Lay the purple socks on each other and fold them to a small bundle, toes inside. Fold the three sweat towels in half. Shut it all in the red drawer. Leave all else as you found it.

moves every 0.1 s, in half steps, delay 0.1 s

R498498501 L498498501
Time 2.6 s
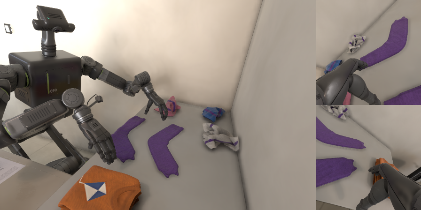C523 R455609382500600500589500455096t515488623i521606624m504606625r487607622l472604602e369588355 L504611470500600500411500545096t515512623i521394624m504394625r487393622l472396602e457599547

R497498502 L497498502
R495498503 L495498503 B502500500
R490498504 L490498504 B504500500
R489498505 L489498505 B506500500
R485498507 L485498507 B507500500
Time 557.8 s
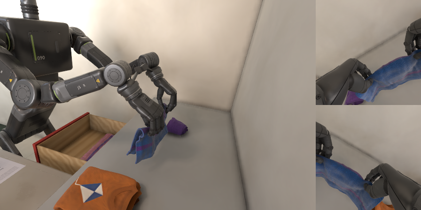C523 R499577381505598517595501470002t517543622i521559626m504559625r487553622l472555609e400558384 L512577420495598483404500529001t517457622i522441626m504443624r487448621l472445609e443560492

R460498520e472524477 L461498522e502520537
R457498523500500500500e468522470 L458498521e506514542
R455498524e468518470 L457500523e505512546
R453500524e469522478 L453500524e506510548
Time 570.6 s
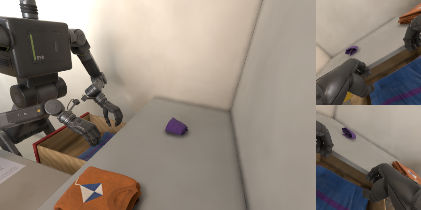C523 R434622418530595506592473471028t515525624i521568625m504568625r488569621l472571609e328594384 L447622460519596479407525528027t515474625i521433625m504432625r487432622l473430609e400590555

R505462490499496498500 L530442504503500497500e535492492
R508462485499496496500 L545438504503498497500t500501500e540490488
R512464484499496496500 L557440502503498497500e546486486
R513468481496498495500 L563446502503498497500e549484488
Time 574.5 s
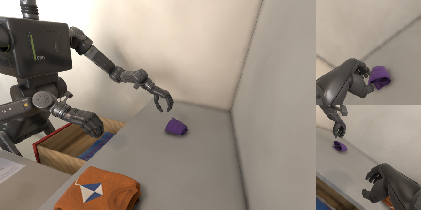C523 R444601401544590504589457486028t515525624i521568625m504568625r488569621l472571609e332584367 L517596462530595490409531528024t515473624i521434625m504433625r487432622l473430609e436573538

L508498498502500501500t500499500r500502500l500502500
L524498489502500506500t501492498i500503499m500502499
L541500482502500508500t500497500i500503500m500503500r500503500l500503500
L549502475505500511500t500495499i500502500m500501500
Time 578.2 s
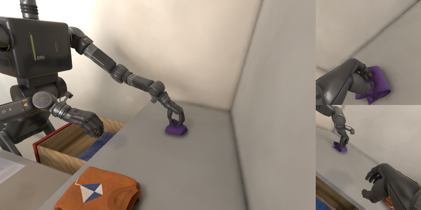C523 R444601401544590504589457486028t515525624i521568625m504568625r488569621l472571609e332584367 L533615454513599496405514529012t515467625i521439625m504440625r487439622l473436609e445565515

L498496501
hold
L501494502t500501500m500499501
hold
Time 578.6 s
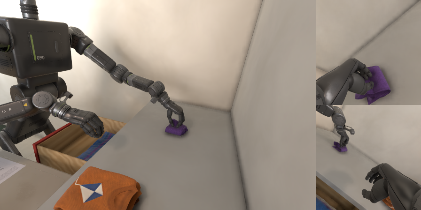C523 R444601401544590504589457486028t515525624i521568625m504568625r488569621l472571609e332584367 L533614454513599496405514529012t515467625i521439625m504439625r487439622l473436609e445565515

hold
hold
Lt501501499
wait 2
Lt500501500
Lt500496499i500503499m500502499r500505500l500506500
Lt501488497i500507498m500504499r500506500
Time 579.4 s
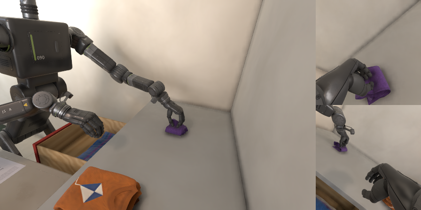C523 R444601401544590504589457486028t515525624i521568625m504568625r488569621l472571609e332584367 L533614454513599496405514529012t515467623i521440625m504440625r487439622l473437609e445565515

L498498501t502480493i500510496m500506497
L492498500i500509497m500505498
L484498501t501492497i500504499m500503499r500502500l500502500
L477498500t501500501i499502500m500500501
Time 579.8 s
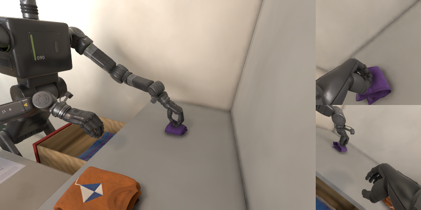C523 R444601401544590504589457486028t515525624i521568625m504568625r488569621l472571609e332584367 L532614454513599497405514529000t516454619i521445624m504445623r487445622l473443609e444566516

L475498499t500503502i499501500r500502500
L473498500t500504502r500502500l500502500
L471498500t500505502i500501500m500500501r500503500
L468498499t500505502i500500501r500502500
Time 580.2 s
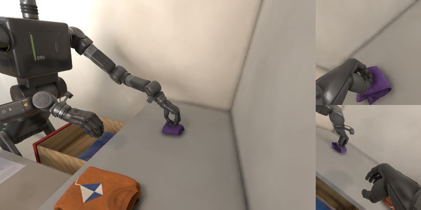C523 R444601401544590504589457486028t515525624i521568625m504568625r488569621l472571609e332584367 L527614454513599496405514529000t515457622i521445624m504445624r487447622l473445609e442569519

L468500497t500505502i500499501m500499501
L466498497r500501500l499501500
L464500498l499502500
L462498499t500502501
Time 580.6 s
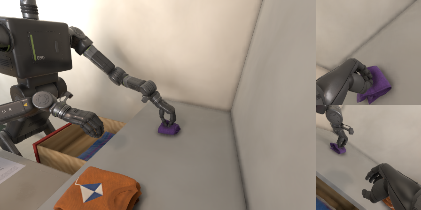C523 R444601401544590504589457486028t515525624i521568625m504568625r488569621l472571609e332584367 L521614453513599496405514529001t515461623i521444625m504445625r487448622l472446609e440572523

L462500499r500501500l500501500
L462498499
L460500497m500500501
L458498498r500501499
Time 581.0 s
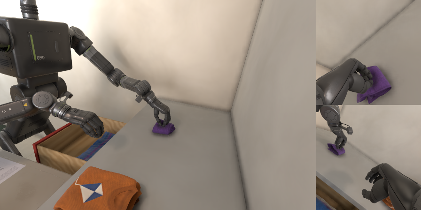C523 R444601401544590504589457486028t515525624i521568625m504568625r488569621l472571609e332584367 L513614453514599496405514529002t515461624i521444625m504445625r487448622l472447609e437575526

L458500498l500501500
L458498498r500501500
L456500498
L456500498e487510519
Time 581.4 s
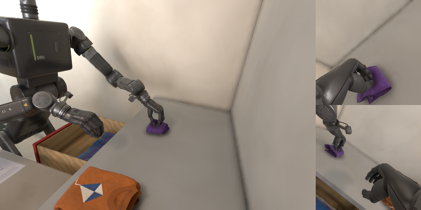C523 R444601401544590504589457486028t515525624i521568625m504568625r488569621l472571609e332584367 L505614452514599496405514529002t515461624i521444625m504445625r487449622l472448609e433578528

L453500497498500501500
L453498497
L455500496
L458500498
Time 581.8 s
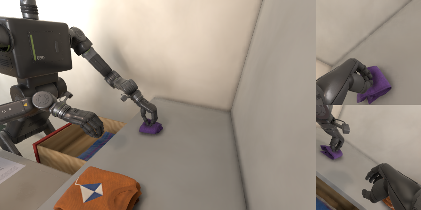C523 R444601401544590504589457486028t515525624i521568625m504568625r488569621l472571609e332584367 L496614452514599496405514529001t515461624i521444625m504445625r487449622l472448609e430581531

L456500498
L456498498
L455500496
L460500497
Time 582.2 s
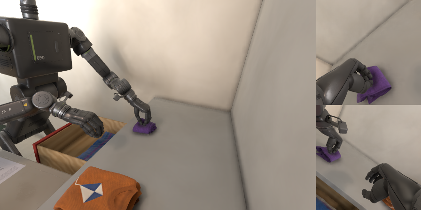C523 R444601401544590504589457486028t515525624i521568625m504568625r488569621l472571609e332584367 L487614451514599496405514529002t515461624i521444625m504445625r487449622l472448609e427583533

L460500497
L462500497
L460500497
L462500499
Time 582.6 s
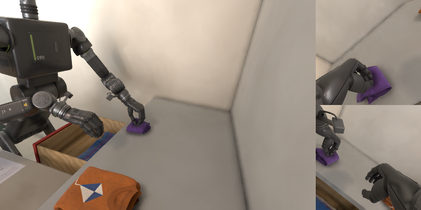C523 R444601401544590504589457486028t515525624i521568625m504568625r488569621l472571609e332584367 L479614450513599496405514529001t515461624i521444625m504445625r487449622l472448609e424585533

L464498498
L466500497e491504505
L468500497
L470500498
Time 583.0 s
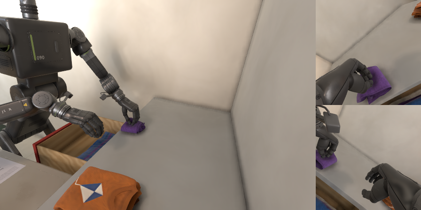C523 R444601401544590504589457486028t515525624i521568625m504568625r488569621l472571609e332584367 L472614450514599496405514529001t515461624i521444625m504445625r487449622l472448609e421586534

L472500498
L475500499
L475500499
L477500499
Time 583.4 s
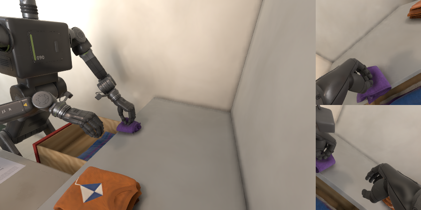C523 R444601401544590504589457486028t515525624i521568625m504568625r488569621l472571609e332584367 L467614450513599496405514529001t515461624i521444625m504445625r487449622l472448609e419588534

L481500499
L489500499
L496500501
hold
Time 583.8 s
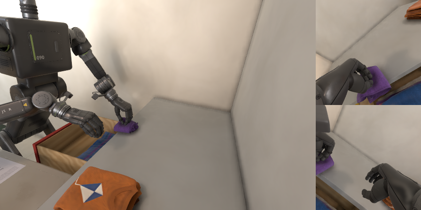C523 R444601401544590504589457486028t515525624i521568625m504568625r488569621l472571609e332584367 L464614449513599496405514529001t515461624i521444625m504445625r487449622l472448609e418589534

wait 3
L502500499
hold
hold
L501500502
hold
hold
L500496500t500502501l500499500
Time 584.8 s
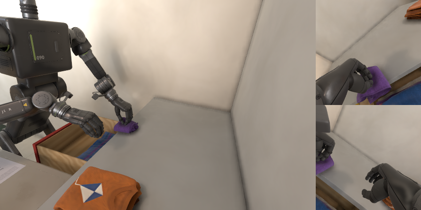C523 R444601401544590504589457486028t515525624i521568625m504568625r488569621l472571609e332584367 L465614449513599496405514529001t515461624i521444625m504445625r487449622l472448609e418588534

L498490501t500503501i500499501m500498500r500496500l500496500
L498486501501502502500t500506501i500495501m500494500r500492500l500493500
L496484501t500504500i500497500m500496500
L496484501501500502500t500506500i500495500m500494500r500491500l500492500
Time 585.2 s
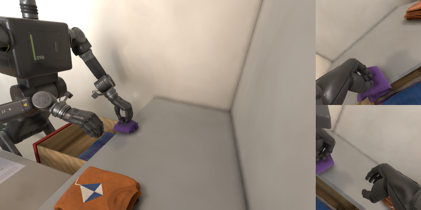C523 R444601401544590504589457486028t515525624i521568625m504568625r488569621l472571609e332584367 L464612449512599496405513530009t515465624i521441626m504441625r487443622l473442609e419588534

L494484502501500502500t500502500i500499500m500498500r500496500l500495500
L494486502501500504500t500504500i500496500m500496500r500495500l500494500
L494488502t500502500m500498500
L492490502t500507500i500493500m500493500r500493500l500492500
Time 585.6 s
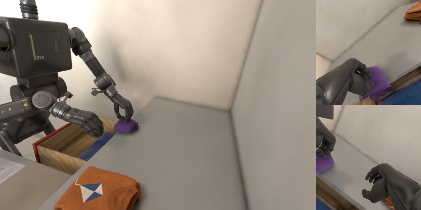C523 R444601401544590504589457486028t515525624i521568625m504568625r488569621l472571609e332584367 L463610450511599496405511530016t515469624i521438625m504437625r487437622l473435609e419588533

L490490503499500498500t500502500i500498500m500498500r500498500l500498500
L487492504499500496500t500506500i500494500m500494500r500494500l500494500
L485496505498500494500t500502500i500498500m500498500r500498500l500498500
L485496505498500494500t500507500i500493500m500493500r500493500l500493500
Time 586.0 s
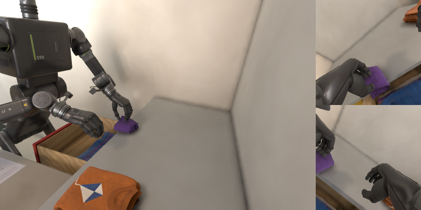C523 R444601401544590504589457486028t515525624i521568625m504568625r488569621l472571609e332584367 L460608450513599496405513530027t515474624i521432625m504432625r487431622l473429609e418588534

L485498506498500492500t500502500i500499500m500498500r500499500l500498500
L485500505497500488500t500507500i500494500m500494500r500494500l500494500
L483506505495500483500t500502500i500498500m500499500r500498499l500499500e483504522
L483512505494500479500t500507500i500493500m500493500r500493499l500493500
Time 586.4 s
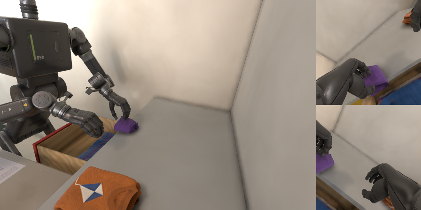C523 R444601401544590504589457486028t515525624i521568625m504568625r488569621l472571609e332584367 L458609451521598494407522529037t515479624i521427626m504427625r487426622l473424609e415589537

L485514505493500477500t500502500i500498500m500498500r501498500l500499500
L488516503493500477500t500507500i500494500m500493500r501494500l500493500
L492516502493500477500t500510500i500490500m500490500r500490500l500490500
L496518501491500476500t500515500i500485500m500485500r500485500l500486498
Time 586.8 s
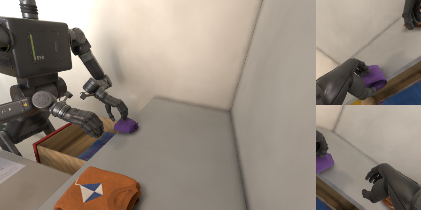C523 R444601401544590504589457486028t515525624i521568625m504568625r488569621l472571609e332584367 L456611451536593489412537528051t514486624i521421626m504420625r488420622l473417610e410591542

L496518501490500474500t501514500i500486500m500487500r500486500l500489497
L498516501492500473500l500494498
L500516500492500471500
L502516499492500471500e486502510
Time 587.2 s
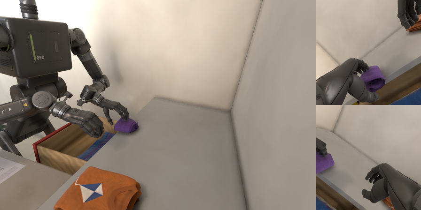C523 R444601401544590504589457486028t515525624i521568625m504568625r488569621l472571609e332584367 L456614451552584484420555525077t515499624i521407626m504407625r488406622l473407608e405592545

L502516499492500473500
L504516499493500475500
L504514499491500478500t500498500i500501500m500501500r500502500l500501500
L504512499492500479500t500496500
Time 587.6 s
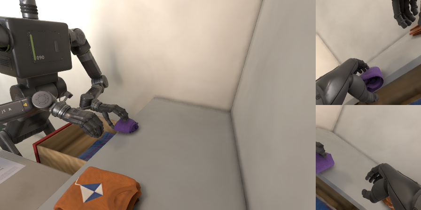C523 R444601401544590504589457486028t515525624i521568625m504568625r488569621l472571609e332584367 L457617451566572480431569522078t515500624i521407626m504407625r488406622l473406607e403593545

L502510499495500483500t500489501i500504501m500503500r500503500l500502501
L504510499495500485500t500498500i500502500m500502500
L504508499496500487500t500494500i500503500m500502500r500502500l500502501
L504508499496500487500t500503499i500498499
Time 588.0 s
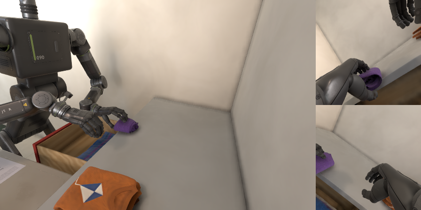C523 R444601401544590504589457486028t515525624i521568625m504568625r488569621l472571609e332584367 L457619450574563477440578519069t515494625i521410626m504410625r488409622l473407608e402593544

L504508501497500488500t500501500i500498500r500503500l500502501
L504506501497500488500t500495500i500502500m500503500r500506500l500505501
L504504499497500488500t499500500i500502500r500502500l500502501
L504504499497500490500i500503500
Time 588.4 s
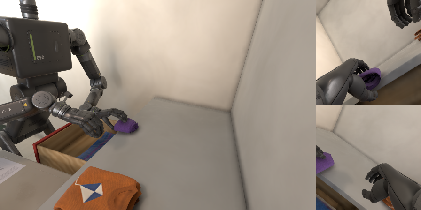C523 R444601401544590504589457486028t515525624i521568625m504568625r488569621l472571609e332584367 L458620450579556476447583517064t515491625i521411626m504412625r488414622l473413610e402594543

L504504499498500492500t500503500i500502500
hold
hold
hold
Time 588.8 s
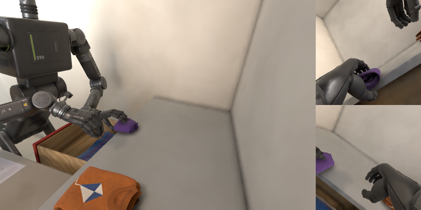C523 R444601401544590504589457486028t515525624i521568625m504568625r488569621l472571609e332584367 L459621450581553475450585516066t515494625i521413626m504413625r488412622l473411609e402594542

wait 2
L502500501t500499500i500499500r500503500l500502500
L502502501t500494500i500502500m500502500r500505500l500504500
L502504501498500499500t499500500i500499500m500501500r500502500l499500500
L502504499t500496500i500502500m500502500r500503500l499500499
L502504499t500499500i500501500m500502500r500499500l499494498
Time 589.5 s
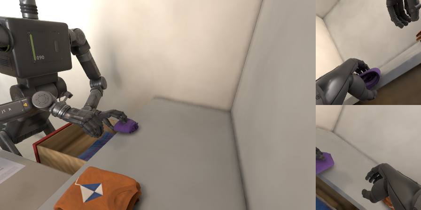C523 R444601401544590504589457486028t515525624i521568625m504568625r488569621l472571609e332584367 L459621450581552475450585516063t515492625i521413626m504414625r488416622l473416611e402594542

L502502499i500499500m500501500r500502500l499500499
L502502499t500494500i500502500m500502500r500503500l499500498
L502502499t500497500i500504500m500504500r500503500l499498499
L502502499499500498500t500498500i500503500
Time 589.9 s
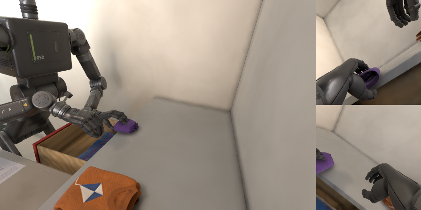C523 R444601401544590504589457486028t515525624i521568625m504568625r488569621l472571609e332584367 L459622450581552475450585516056t515487625i521415626m504416625r488418622l473418610e402594541

L502502499t500498500i500504500m500505500r500503500l500501499
L502502499499500496500i500504500
L500500500t500496500m500505500r500504500
L498500501497500497500i500504500l499503500
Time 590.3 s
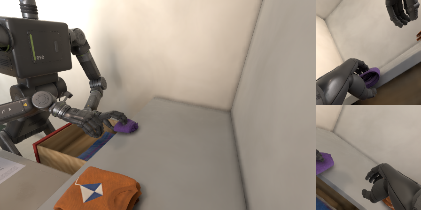C523 R444601401544590504589457486028t515525624i521568625m504568625r488569621l472571609e332584367 L459622450583550474452587515050t515485625i521419626m504420626r488421622l473419609e402594541

L499500502497500497500t500499500i500501500m500501500r500505500l499505500
L499500502498500494500t500494499i500504499m500502499r500505500l500505500
L499498502498500494500t500496500i500505500m500506500l500503500
L498498501m500505500l500502500
